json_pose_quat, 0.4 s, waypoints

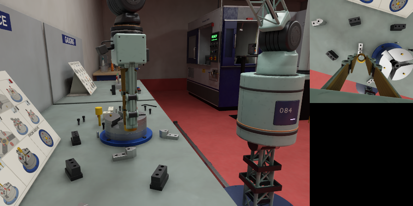R 361 -738 123, 2 -1 -100, -99 -16 -1, 39. Camera 978 -755 307, -96 15 -22, 15 99 -1
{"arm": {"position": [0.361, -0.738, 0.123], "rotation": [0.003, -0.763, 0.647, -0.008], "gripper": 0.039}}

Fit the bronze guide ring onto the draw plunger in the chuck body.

{"arm": {"position": [0.238, -0.748, 0.144], "rotation": [0.002, -0.762, 0.647, -0.001], "gripper": 0.030}}
